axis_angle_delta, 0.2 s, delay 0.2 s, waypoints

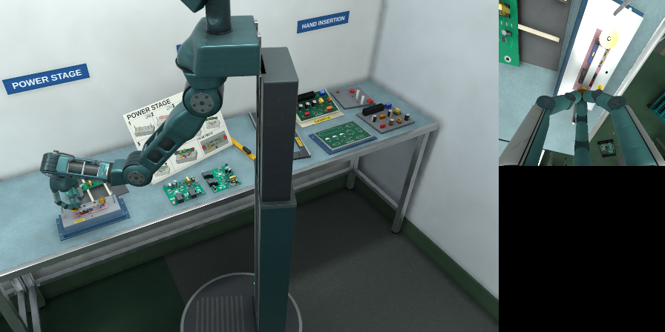R 579 -106 98, -1 0 -100, -26 97 0, 4, tips 0 -10 153, 9 5 152, -9 5 152. Base. Camera 27 1038 1145, -5 -78 -62, -100 7 -1

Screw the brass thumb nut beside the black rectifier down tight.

position: -0.1 -0.1 -0.1; rotation: 0.00 0.00 1.00 51.6; gripper: 0.4; thumb: 0.0 0.0 0.0; index: 0.0 0.0 0.1; middle: 0.0 0.0 0.0
base: 0.0 0.0 -0.1
